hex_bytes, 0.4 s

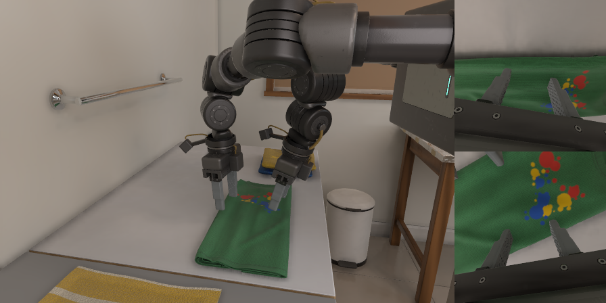R 123 332 728, -23 96 17, 44 -5 90, 60. L 0 331 728, 10 99 3, 44 -7 90, 60. Camera 384, 0 29 96, 100 -1 0

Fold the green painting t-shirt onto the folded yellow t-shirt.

7687A283894C83C5B473F80B87486D89D7F855E750
